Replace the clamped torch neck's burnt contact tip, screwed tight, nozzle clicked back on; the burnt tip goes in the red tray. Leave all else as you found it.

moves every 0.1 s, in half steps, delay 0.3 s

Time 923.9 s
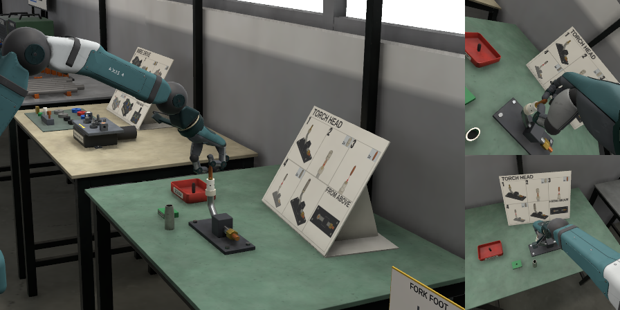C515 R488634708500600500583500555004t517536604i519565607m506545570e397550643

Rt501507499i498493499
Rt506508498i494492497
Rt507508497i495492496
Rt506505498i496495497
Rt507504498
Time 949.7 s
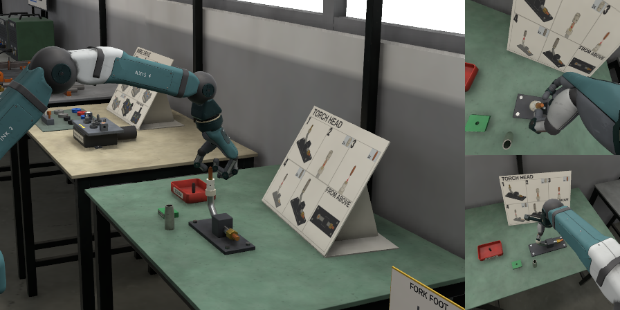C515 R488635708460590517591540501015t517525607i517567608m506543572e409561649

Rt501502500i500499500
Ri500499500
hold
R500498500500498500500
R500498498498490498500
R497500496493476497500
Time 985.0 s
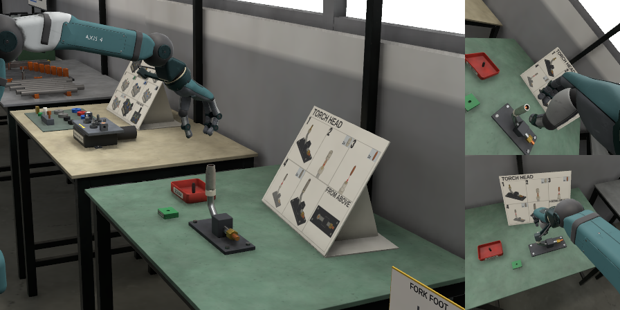C515 R480605704503600500581498558037t515521624i521573625m504572625e384543635

hold
hold
R500500500
R500500500i500501500m500501500
R507506505
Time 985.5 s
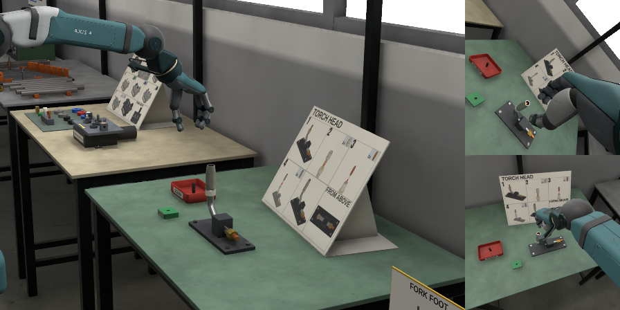C515 R476601702503600499581498558037t515521624i521573625m504572625e381541633

R518516511500502502500
R530532518
R537548523500502502500
R540562527500502502500
R538572525500502502500
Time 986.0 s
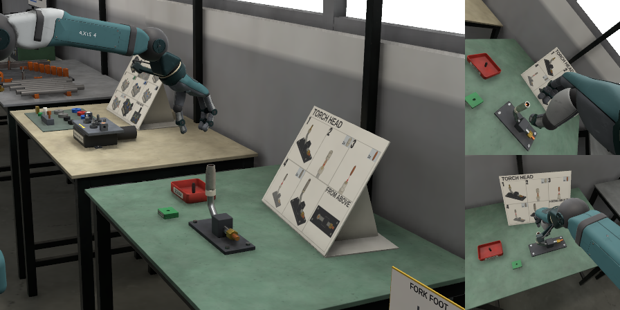C515 R478602703502600499582499558037t515521624i521573625m504573625e383542634

R528572517
R514566509502502500500
R505554503
R500544500
R500532498
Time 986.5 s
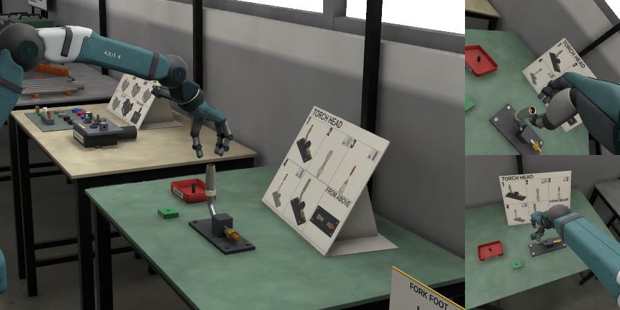C515 R488619709500600499583501556038t515521624i521574625m504573625e394548642

R500520500
R500510500
hold
hold
hold
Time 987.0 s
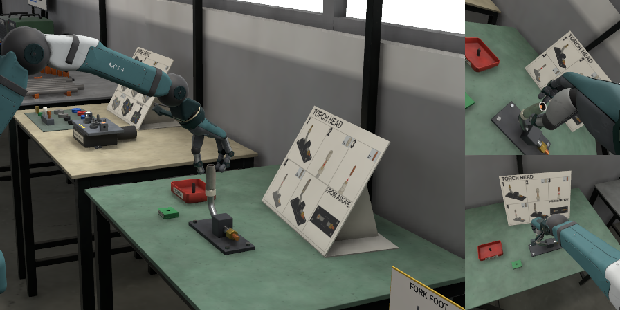C515 R488630710500600500583500556038t515521624i521574625m504573625e396550643

Rt500504500i500496500m500495500
hold
Rm500495500
Rt500503500i500496500m500495500
Rm500495500
Rt500503500i500496500m500495500
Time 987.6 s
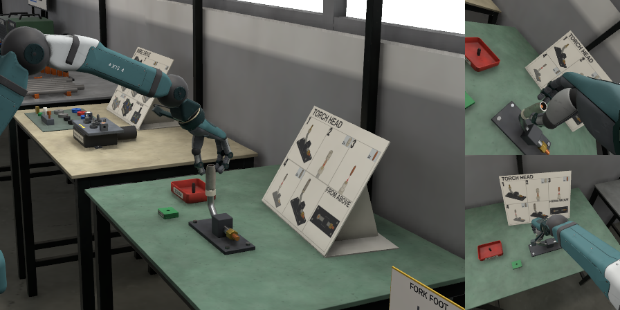C515 R488630709500600500583500556030t515524624i521570625m504569625e396550643

Ri500496500m500495500
Rt500503500m500495500
Rt500503501i500496501m500500499
Rt500503500i500496500
Rt500498500i500495500m500501500
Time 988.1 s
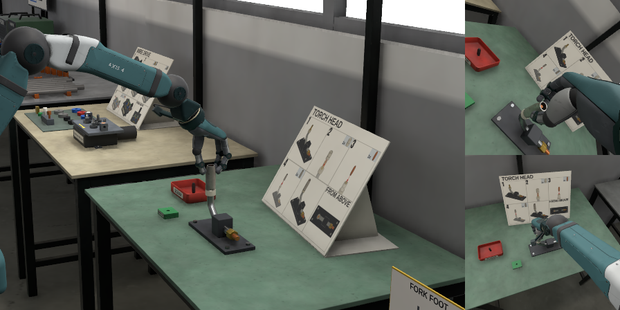C515 R488630709500600500583500556022t516527624i521565625m504563626e396550643

Rt499501500i500498500
Rt500512497i499493498m500497499
Rt501521494i499488495m500494497
Rt501514496i500491496m500496498
Rt501515495i500490496m500496498
R502500498t502518494i499489496m500495498
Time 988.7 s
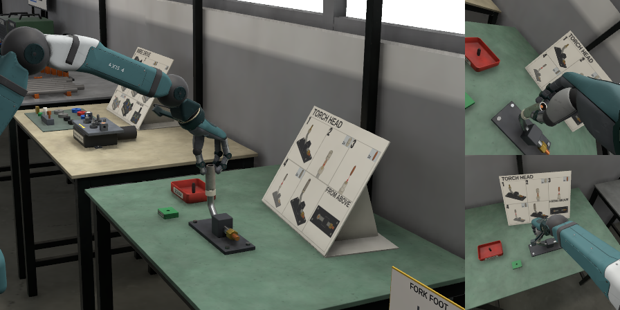C515 R488630710500600500583500556017t515529624i521561626m504562625e396550643

Rt502519494i499488496m501494498
Rt502520493i499487495m501493497
Rt502523492i499485494m501492497
Rt502525490i498484493m500491496
Rt502526490i498483493
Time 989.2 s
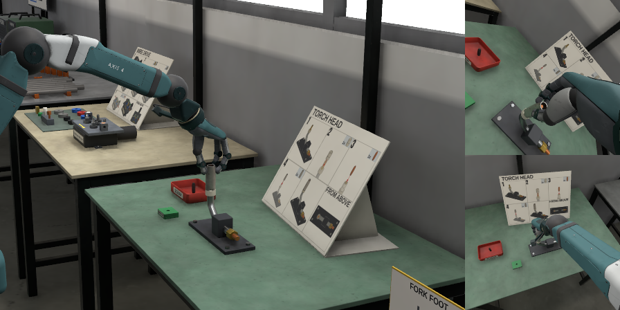C515 R488630709500600500583500556014t516532624i522559625m504562625e396550643

hold
R502502498
R502508498
R502512498
R502516498
R502520500
R500522500
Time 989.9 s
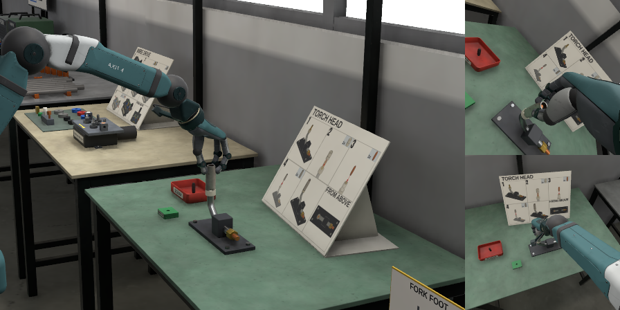C515 R488630710500600500583500556013t516532624i522558625m504562625e396550643

R500522498
hold
R502516500
R502510500
R502506498
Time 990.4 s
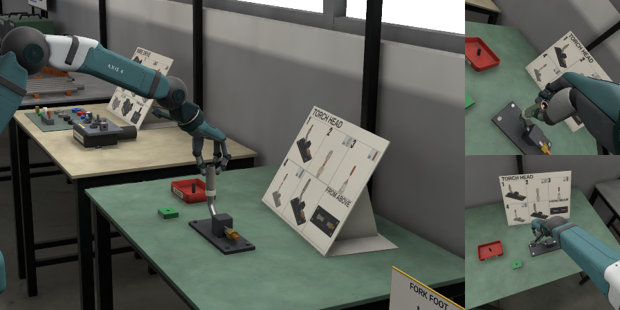C515 R488631710501600501583499556013t516532624i522558625m504562624e397550644

R502504498
R502502500
hold
hold
R500500500
hold
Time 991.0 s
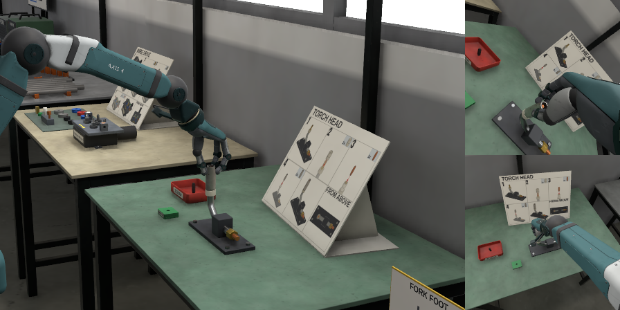C515 R488631710500600500583500556013t516532624i522558624m504562624e397550644

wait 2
Rt501516495i498491497m501495499
Rt500503500i500498500m500499500
Rt500498500i500501500m500502500
Rt500497500i501503500m500504500
Rt500493500i500509500m500508500
Rt500490500i500513500m500509500
Rt500493500i499510500m500505500
hold
Ri499501500
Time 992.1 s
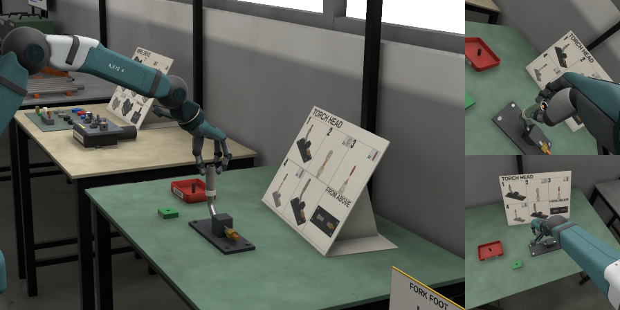C515 R488631710500600500583500556022t515528624i523563625m504567625e396550644

hold
R502496500
R502484498
R500466498
R500440498
R497420496
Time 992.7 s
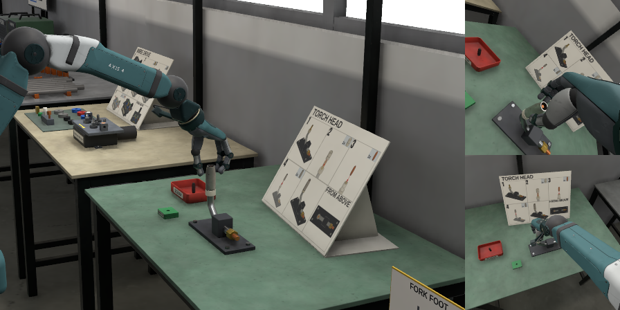C515 R488631710500600500583500556036t515521624i522572625m504572625e397550644

R488408492
R478408484
R469420478
R464438473
R464456475
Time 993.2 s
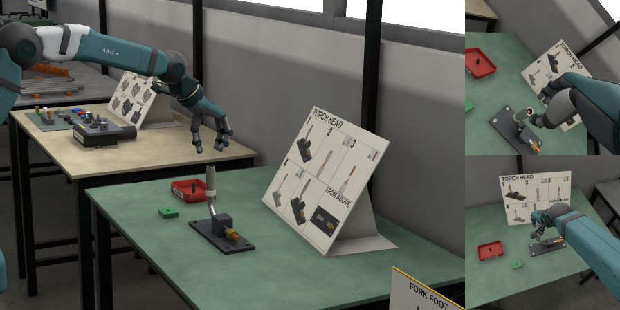C515 R487614709500600500583500556036t515521624i521572625m504572625e392547641

R471468479
R478480484
R488488490
R495494495
hold
